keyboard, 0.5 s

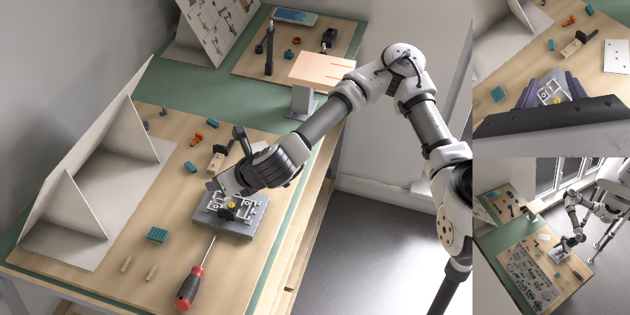R -36 899 856, -46 71 53, 76 1 65, 54. Base. Camera 1841, 0 70 72, 100 0 0

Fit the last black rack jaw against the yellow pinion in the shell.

> a8 f5 w46 e20
